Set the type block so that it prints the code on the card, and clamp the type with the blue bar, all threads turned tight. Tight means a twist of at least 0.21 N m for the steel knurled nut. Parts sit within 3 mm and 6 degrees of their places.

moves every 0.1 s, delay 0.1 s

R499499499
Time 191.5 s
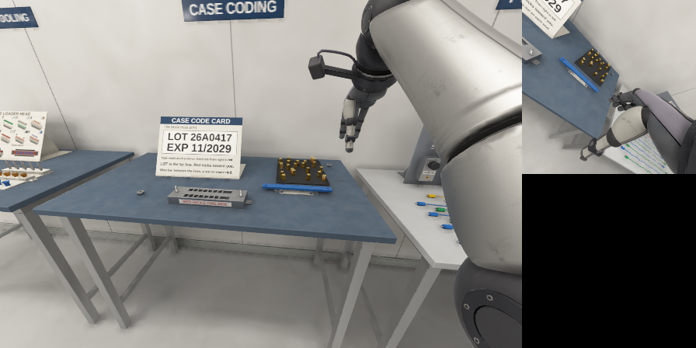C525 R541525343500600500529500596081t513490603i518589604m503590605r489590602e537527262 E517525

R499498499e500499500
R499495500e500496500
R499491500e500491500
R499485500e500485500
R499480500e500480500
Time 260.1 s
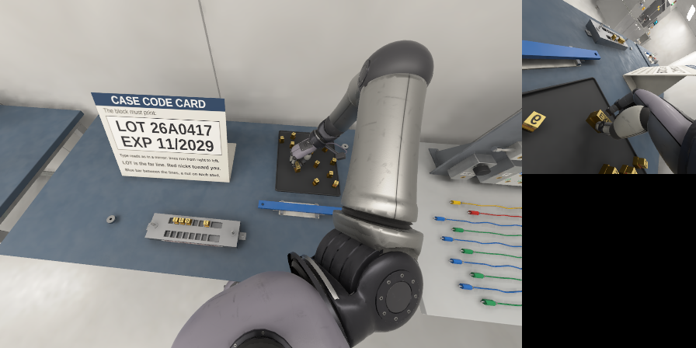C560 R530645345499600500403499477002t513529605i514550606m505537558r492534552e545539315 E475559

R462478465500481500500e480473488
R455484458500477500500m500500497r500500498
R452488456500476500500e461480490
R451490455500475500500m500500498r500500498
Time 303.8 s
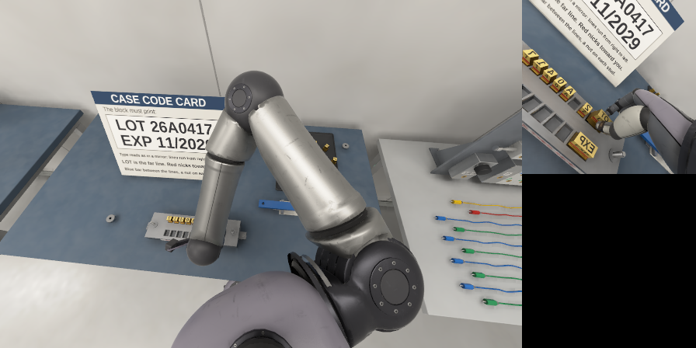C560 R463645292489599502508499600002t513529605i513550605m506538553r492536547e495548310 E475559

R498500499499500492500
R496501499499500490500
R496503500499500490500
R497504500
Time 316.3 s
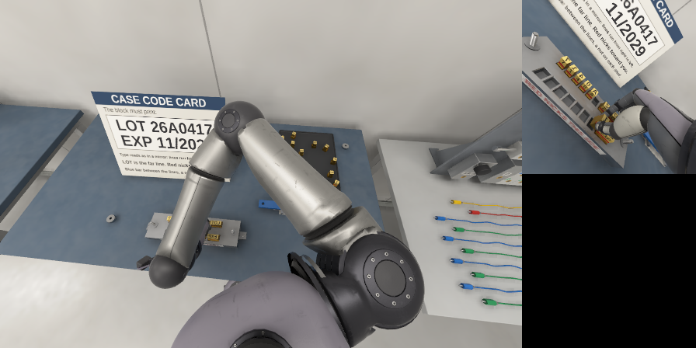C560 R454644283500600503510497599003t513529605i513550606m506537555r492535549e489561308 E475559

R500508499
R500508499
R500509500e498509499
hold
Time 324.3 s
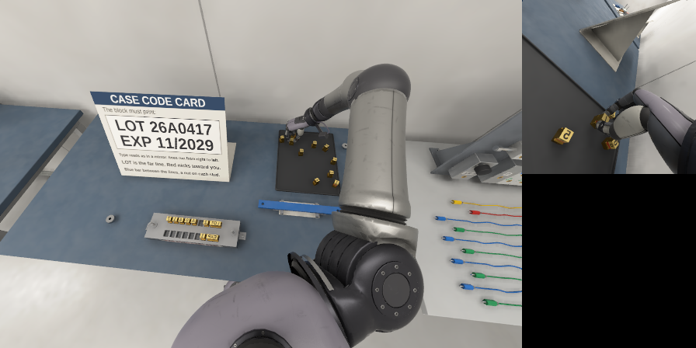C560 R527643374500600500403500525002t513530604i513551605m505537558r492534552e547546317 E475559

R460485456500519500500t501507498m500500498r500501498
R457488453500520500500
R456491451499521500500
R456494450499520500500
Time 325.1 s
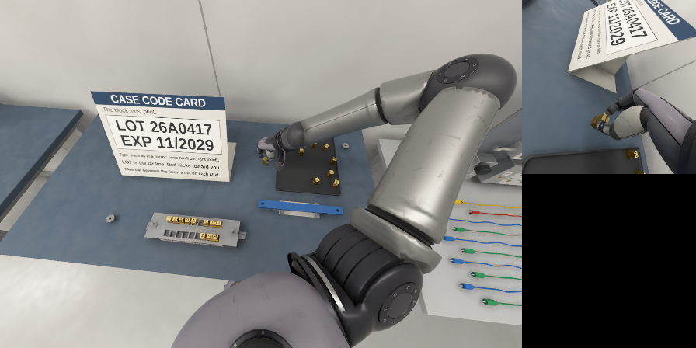C560 R497637342500600498426501567002t513529604i513551605m506537556r492535549e570547307 E475559

R456494455501521500500
R455495454501521501500
R456497453501522501500
R456498453500522500500
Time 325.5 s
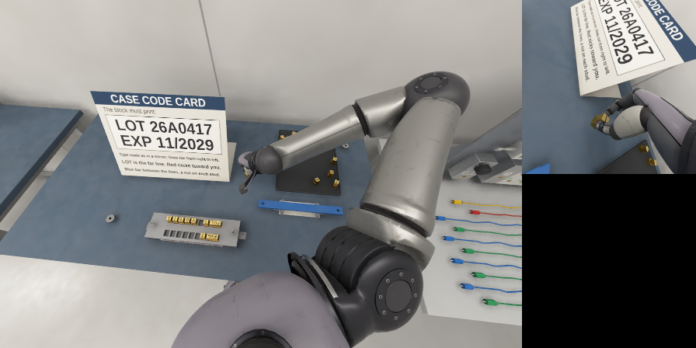C560 R483635326500600499445501584002t513529604i513551605m506537556r492535549e556550316 E475559

R455498453500521500500
R455499453500521500500
R455499452500521500500
R456500452500521500500
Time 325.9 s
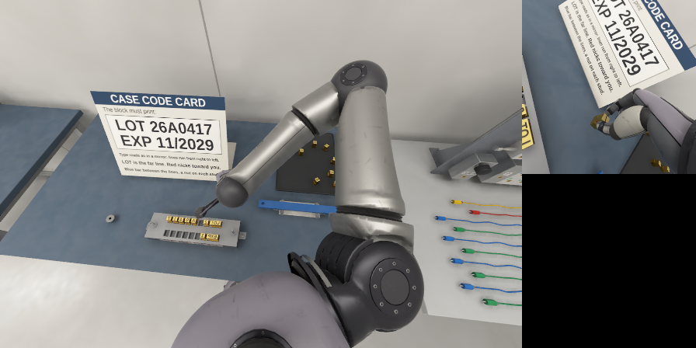C560 R465634308500600499472501596002t513529604i513551605m506537556r492535549e526552321 E475559

R457500452500521500500
R459501454500520500500e428522480
R464502458500517500500e441521479
R469503464500515500500e452520478
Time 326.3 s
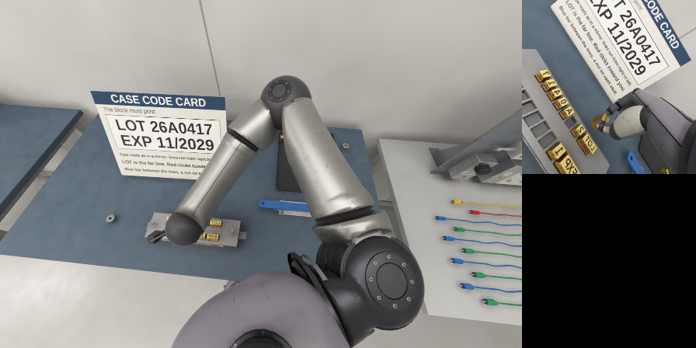C560 R451635292500600499497501600002t513529604i513551605m506537556r492535549e500559315 E475559

R476505473500512500500e464517481
R482506480500509501500
R490507488
R495508494
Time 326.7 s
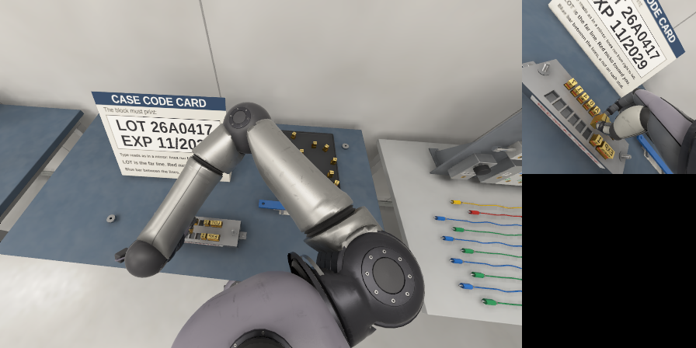C560 R444638284500600499509501600002t513529604i513551605m506537556r492535549e490565310 E475559

R499507499
R500505500500500500500
hold
hold
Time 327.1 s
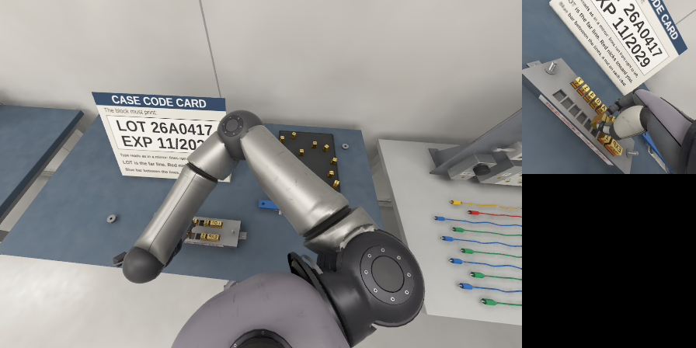C560 R443640283500600499509501600002t513529604i513551605m506537556r492535549e489566309 E475559

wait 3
R500500500
R501500500
hold
hold
R500500500
hold
hold
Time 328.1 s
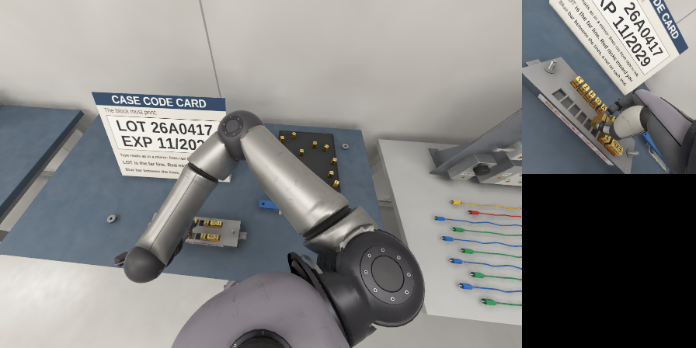C560 R443640284500600499509501600002t513529604i513551605m506537556r492535549e489566309 E475559

R500503499503502499500
R500506498505503499500
R501508498
R500509498
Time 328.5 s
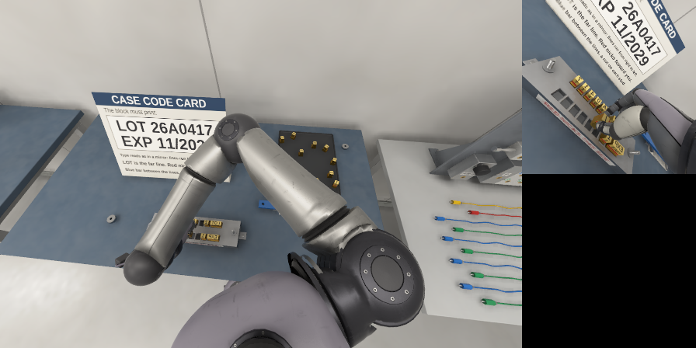C560 R444643283501600504512496599002t513529604i513551605m506537556r492535549e487567308 E475559

R500508499501501500500
R500507500
R500507500
R500508499
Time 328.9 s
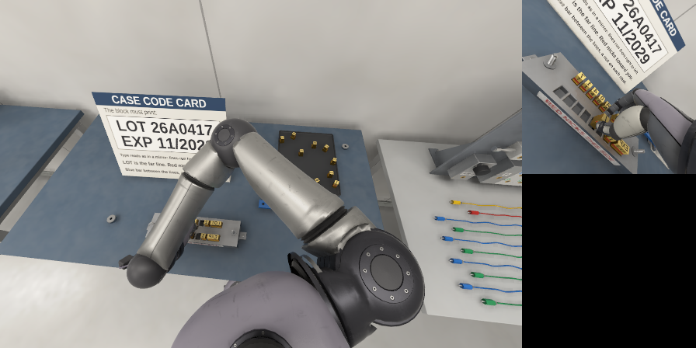C560 R444645283501600504513496599002t513529604i513551605m506537556r492535549e486568307 E475559

R500509499
R500508499
R500506500
hold
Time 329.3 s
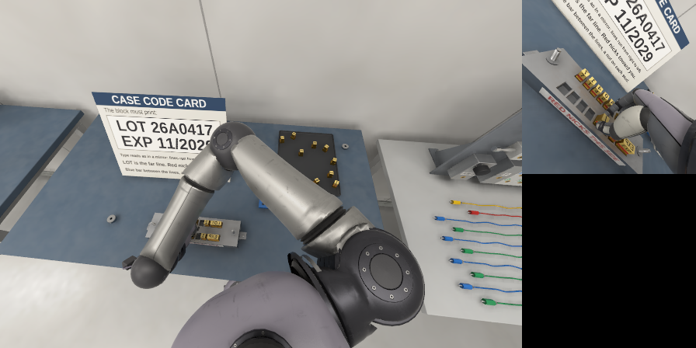C560 R444648283501600504513496599002t512529604i513551605m506537556r492535549e485570306 E475559

hold
Rt502507498m500501499
hold
Rt502505499i501495499
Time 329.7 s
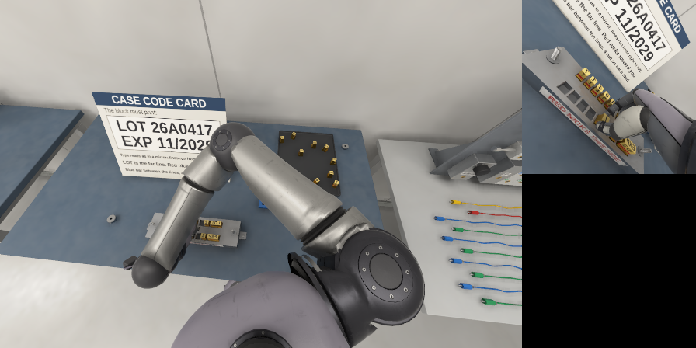C560 R444648283501600504513496599002t513529604i513551605m506538555r492535549e485570306 E475559

Rt500502500i500498500m500499500
R500499500t500499500i500501500m500499501
Rt500498500i500502500
Rt500497500i500503500
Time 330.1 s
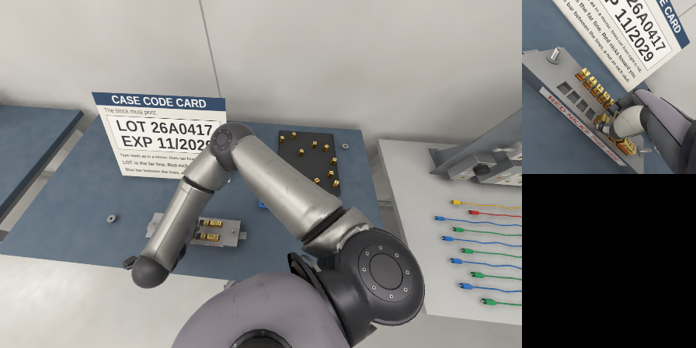C560 R444648283501600504513496599005t512527605i513552606m506537556r492535549e485570306 E475559

Rt500496500i500504500
Rt500496500i500503500
Rm500500502r500499503
Ri499500500r500499504
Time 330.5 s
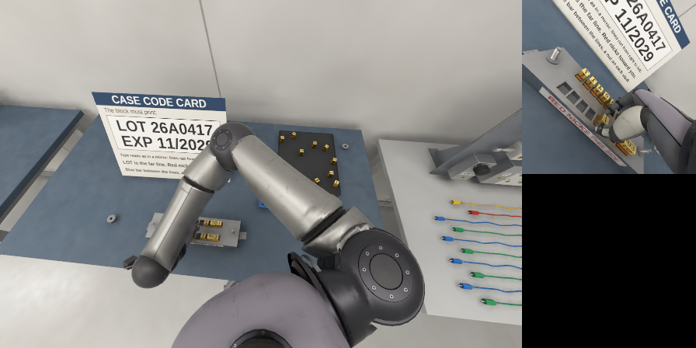C560 R444648283501600504513496599010t512524605i513556606m506537556r492535550e485570306 E475559

Ri499500500r500499504
Rm500500502r500500503
R500499499r500500502
R500497499m500500502r500500502
R500490500m500500502
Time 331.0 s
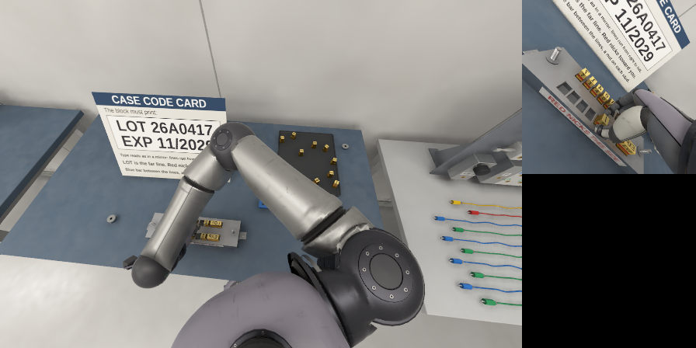C560 R444648283501600504513496599010t512523605i512556606m506536559r492534555e485570306 E475559

R502483503e508492507
R511482515500499500500m500500502e518489514
R521486528500498500500e531486522
R532490541500496500500m499500502e545481528
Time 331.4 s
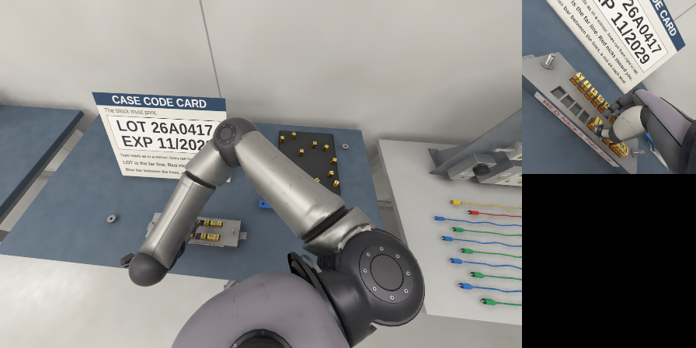C560 R446643287501600504512496599010t512523605i512556606m506536561r492534556e491566311 E475559

R539491548500494500500
R543492550499492500500
R545493550499491500500
R547494548500489500500e572479515
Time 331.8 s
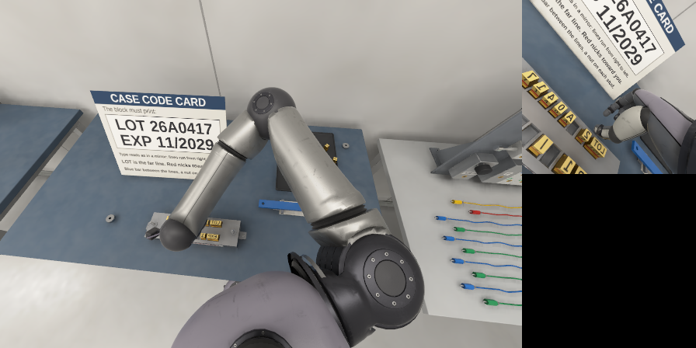C560 R459639303500600504504497600010t512523605i512556606m505536562r492534556e511556319 E475559

R549495546500488500500e578483509
R550496545500487499500
R551497544500486499500
R552497543499486500500
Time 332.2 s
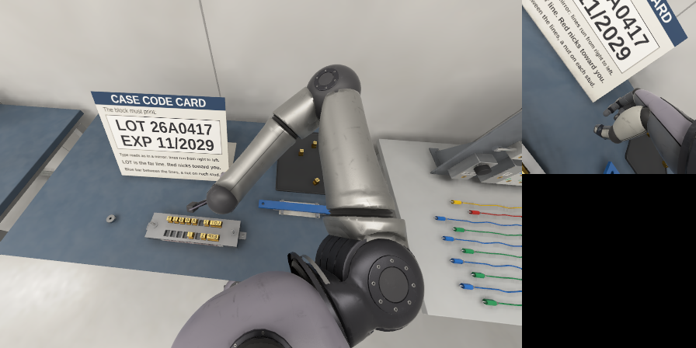C560 R479638322500600503487497599010t512523605i512556606m505536562r492534556e539551321 E475559

R553498542499486500500
R553498540499485500500
R554499539500485499500
R554500538500485499500
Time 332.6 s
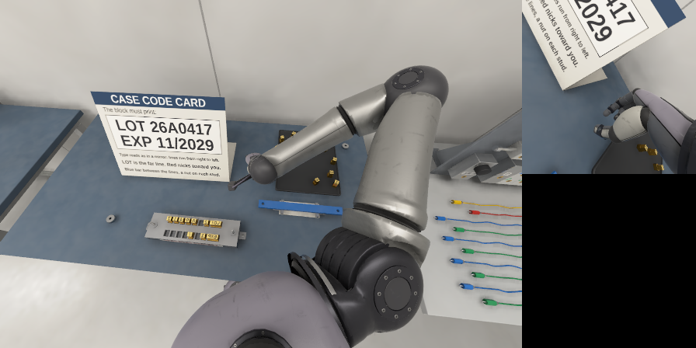C560 R495637336499600501471498596010t512523605i512556606m505536562r492534556e568551310 E475559

R555501538500485499500
R555501536500485500500
R555502535500485500500
R556504534499486500500
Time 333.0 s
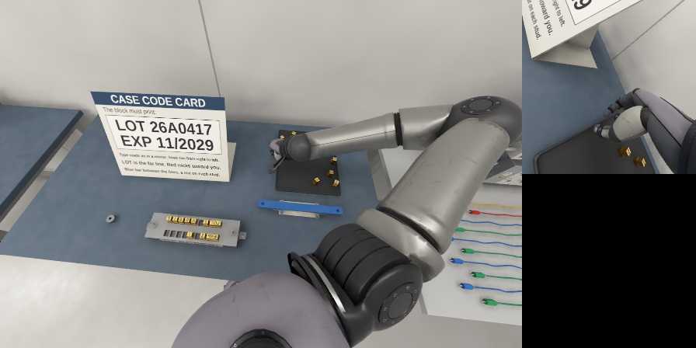C560 R517638351499600501452499588010t512523605i512556606m505536562r492534556e583553298 E475559

R559504534500487499500
R560503534501488499500e448449521
R560501533501489499500e444465527
R558502530500490500500e456489527
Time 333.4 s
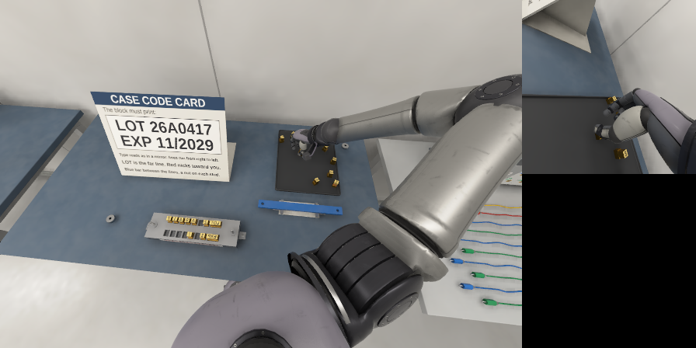C560 R536640361500600500441499580010t512523605i512556606m505536562r492534556e569537303 E475559

R557504525500491500500
R553506519500493500500
R547506515500495500500
R534508510
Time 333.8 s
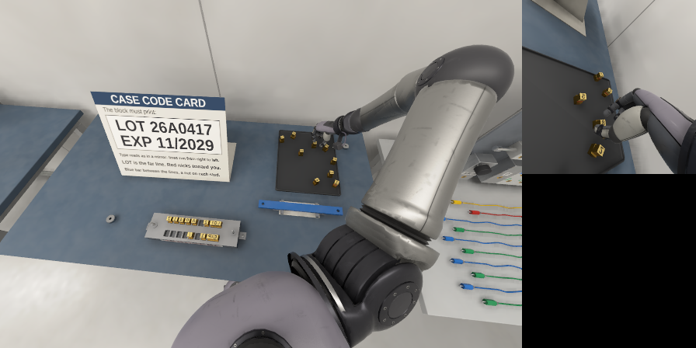C560 R557642370499600500433499574010t512523605i512556606m505536562r492534556e563542309 E475559

R521510506
R510510502
R504508500
hold
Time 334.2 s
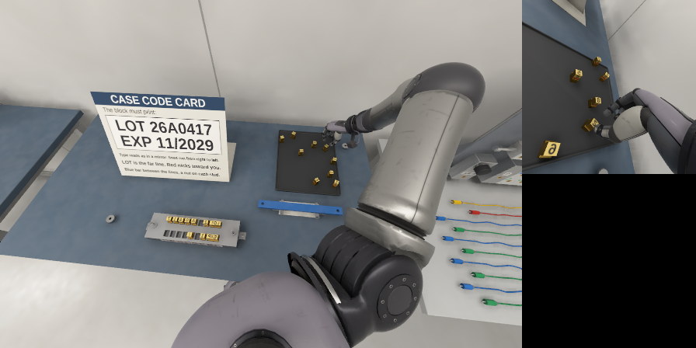C560 R564645372499600500431499573010t512523605i512556606m505536562r492534556e565547311 E475559

hold
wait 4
R498499499
hold
hold
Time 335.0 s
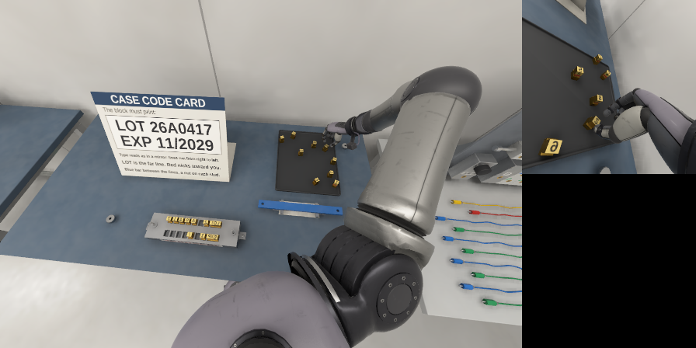C560 R564646372499600500432499573010t512523605i512556606m505536562r492534556e565547311 E475559

hold
hold
R499503499500500499500
R498507499
R498510499e504509501
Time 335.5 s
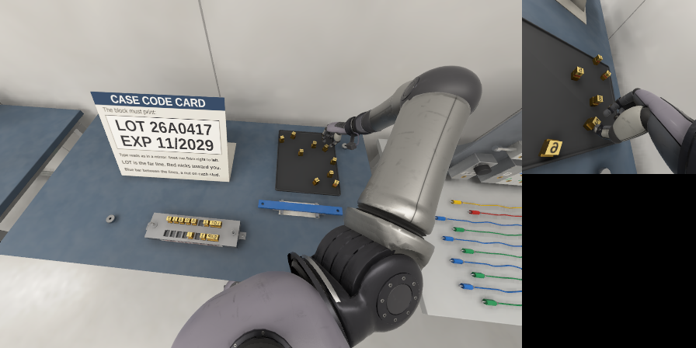C560 R564647372500600500432500573010t512523605i512556606m505536562r492534556e565548311 E475559

R499510499
R500509499
R499506499t500505500i500494500
R499504499t500506500i501494500
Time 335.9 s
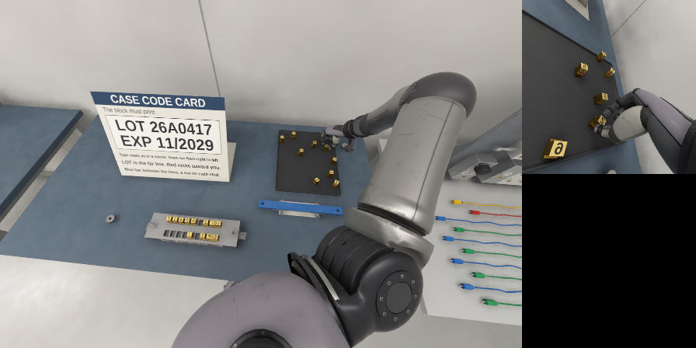C560 R564650372500600500432500573009t512524605i512555606m505536562r492534556e566551311 E475559

R499502499i501493500
R499501499t500506500i501493500
Rt500503499i500497499
Rt501507497i501493497m500500499r500500499
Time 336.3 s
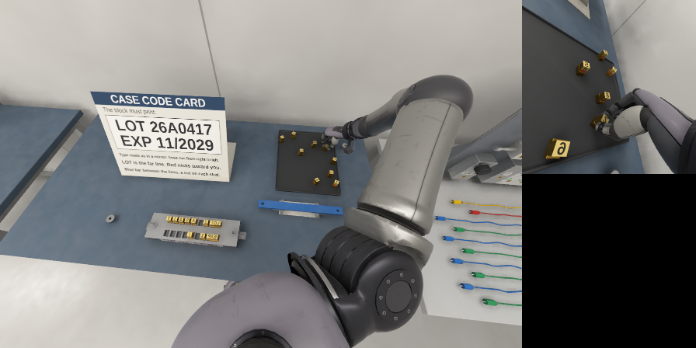C560 R564651372500600500432500573003t512527605i513550607m505536562r492534556e566551312 E475559

R499498500t501508497i501493497m501500497r500500497
R499491500t501509497i501491497
R498482498t501509498m500500497
R491475493m500500497r500500498
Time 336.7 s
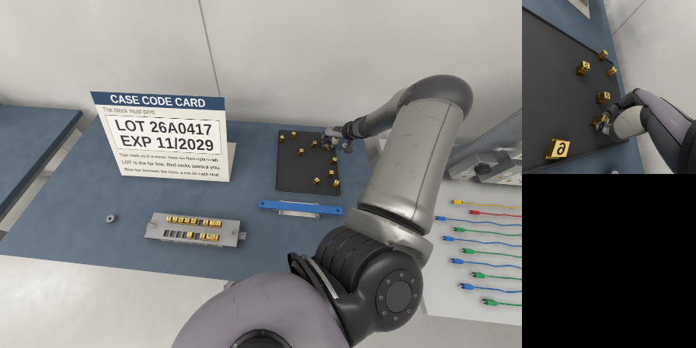C560 R564650372500600500432500573002t512528604i513549606m506536560r492534553e565549311 E475559

R482472486500499500500
R468475477500497500500e497467485
R456481468500495500500m500500498r500500498e500469483
R448486463499493500500e502473482
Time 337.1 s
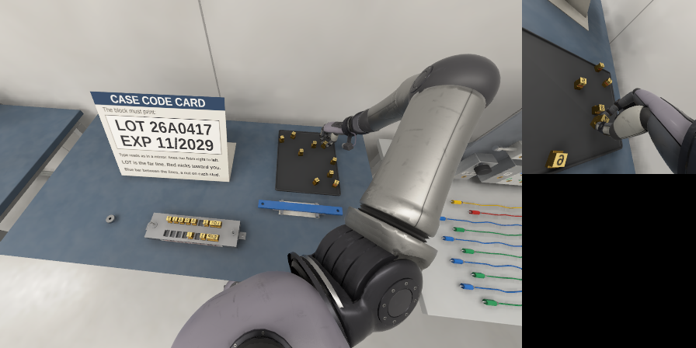C560 R556641367500600501430500572002t512528605i513549606m505537557r492534551e564538306 E475559

R445489461499490500500
R444491461500488500500m500501499r500501499
R444493460500486500500
R444494460500484500500
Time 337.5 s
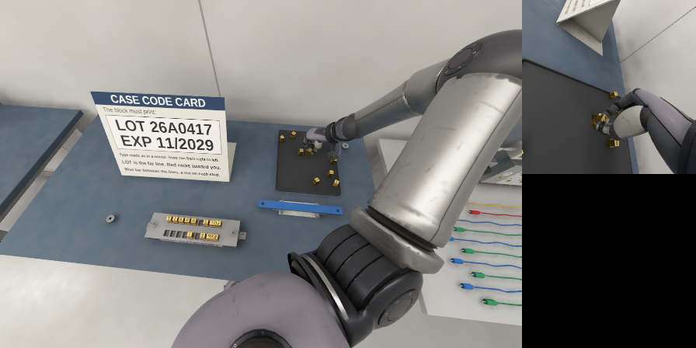C560 R535638352501600501421500561003t512528605i513549606m505537555r492535549e566531301 E475559

R444494460499482500500e499495497
R444495460499480500500e495497501
R444495461500479501500e490498505
R445496461500476501500e482497509
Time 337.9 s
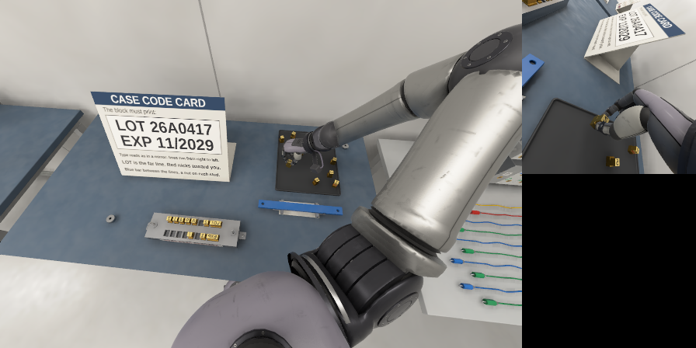C560 R515636338501600500409501541003t512528605i513549606m505538555r492535549e564530301 E475559

R444497460500474500500
R444497460500472500500
R444498460499470500500
R444497461499468501500
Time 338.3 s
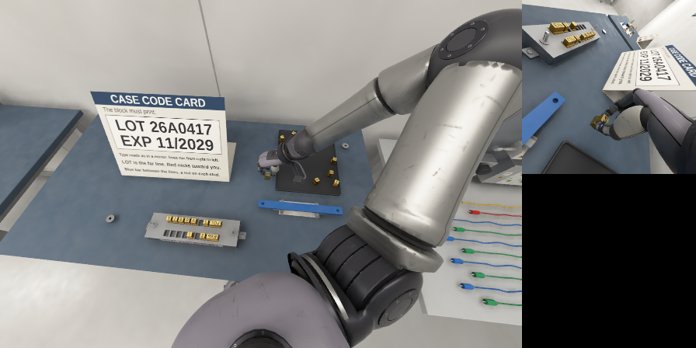C560 R495635324501600501400501508003t512528605i513549606m505538555r492535549e553528306 E475559

R444498460500466501500e443495511
R444498460500464501500e439496507
R444499460500463500500e433498501
R444499460500460500500e428499494
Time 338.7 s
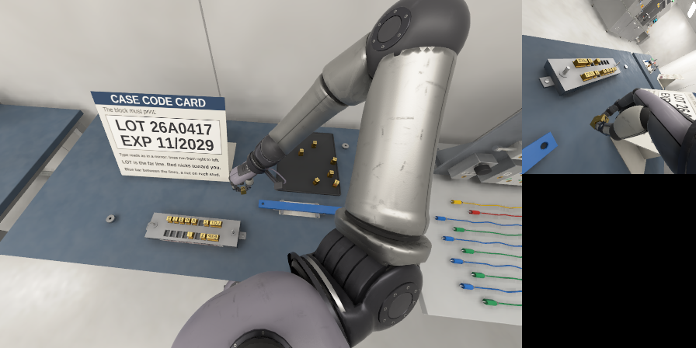C560 R478635312500600501404500471003t512528605i513549606m505538555r492535549e530526308 E475559

R444500460499459500500e427503488
R446500461499457500500
R447501462499457500500e427509474
R451501464500458500500e434513471
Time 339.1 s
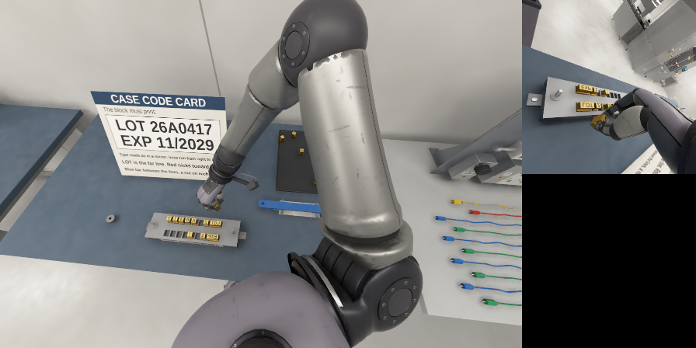C560 R459635299500600500431501428003t512528605i513549606m506538555r492535549e504528302 E475559

R455502466500460501500
R463503471500465501500e459519481
R470503477500471501500e469520487
R477504484500478500500e480518494
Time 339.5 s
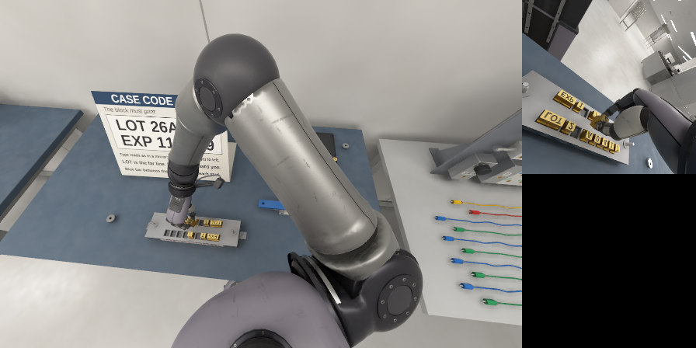C560 R444636288500600500472500404003t512528605i513549606m505538555r492535549e488534294 E475559

R484505489500484500500e487517499
R491506493e493513502
R496507497e497508503
R499506499500499501500
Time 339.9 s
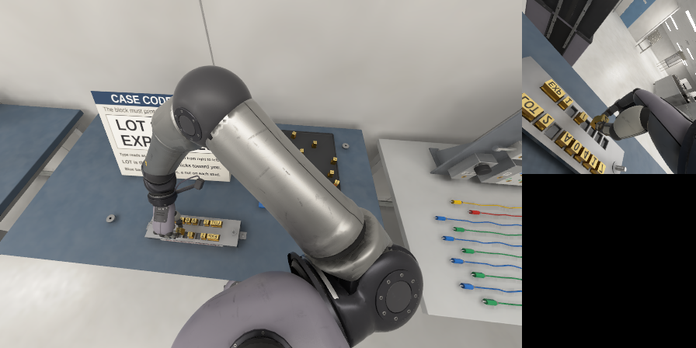C560 R438638284500600500490500401003t512528605i513549606m505538555r492535549e484539294 E475559

R500505499
hold
hold
hold
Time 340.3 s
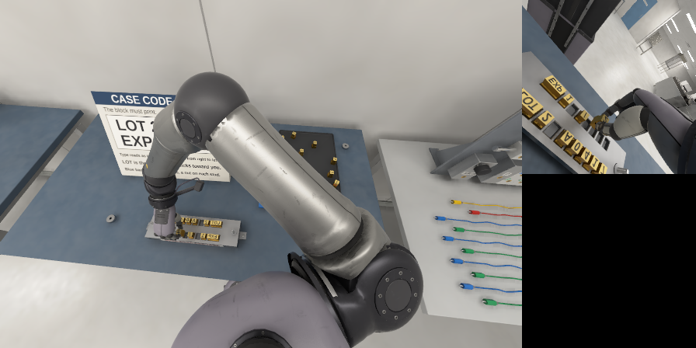C560 R438640284499600500490500400003t512528605i513549606m506538555r492535549e484540295 E475559

hold
hold
R501500500
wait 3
R502500500501502499500
R502501500502504499500
R502503500
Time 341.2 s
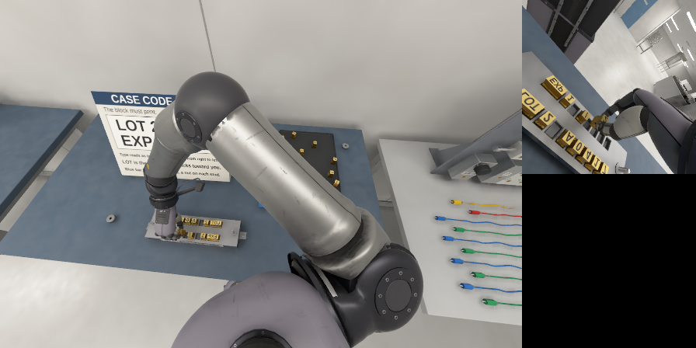C560 R439640284500600501488501401003t512528605i513549606m505538555r492535549e484539294 E475559

R501505500
R501507500
R500508500
R500507499
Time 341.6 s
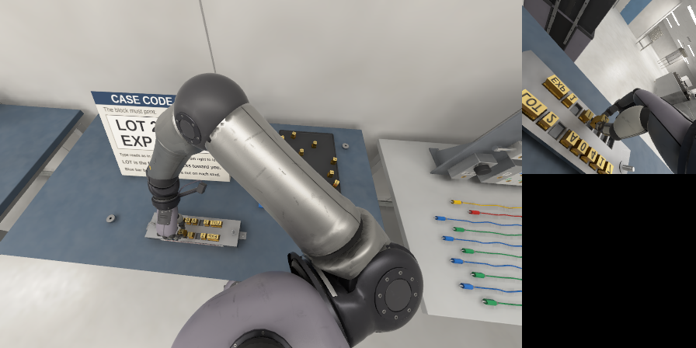C560 R439642284500600502487502401003t512528605i513549606m505538555r492535549e483541295 E475559

R500507499
R500507499
R500508499
R500508499
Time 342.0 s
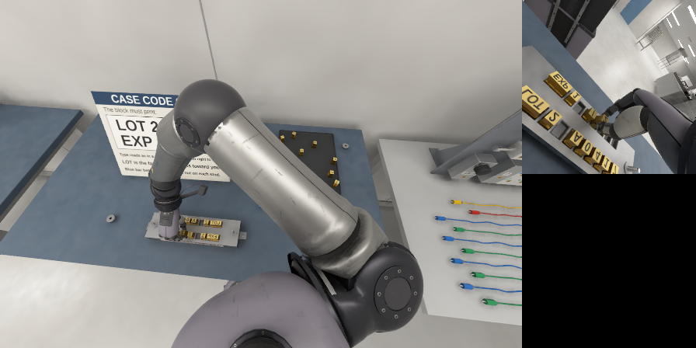C560 R439645284500600502487502401003t512528605i513549606m505538555r492535549e482543295 E475559

R500508500
R500505500
hold
hold
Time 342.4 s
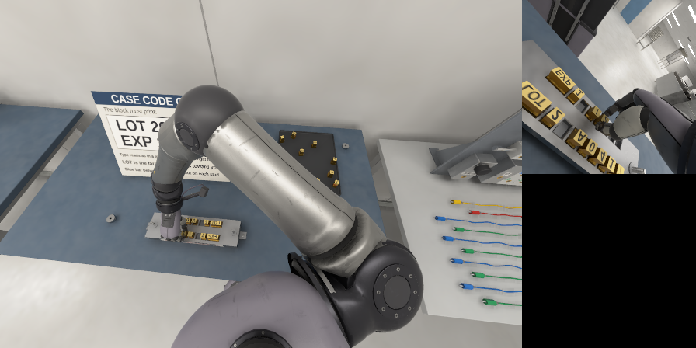C560 R439647284500600502487502401003t512528605i513549606m506538555r492535549e482544296 E475559

hold
Rt501504499i501496499
Rt501500500i500499500
Rt500498500i500501500
Rt500497500i500503500
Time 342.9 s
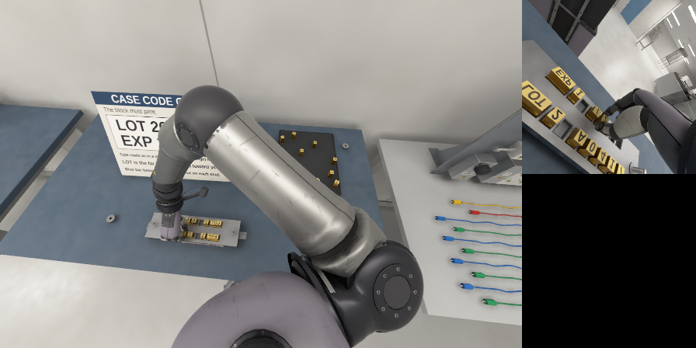C560 R439647284500600502487502401005t512527605i513551606m505538555r492535549e482544296 E475559

Rt500496500i500504500
Rt500495500i499506500m500500502r500500502
Rt500497500i499504500m500501503r500499504
Rm500499505r500499504
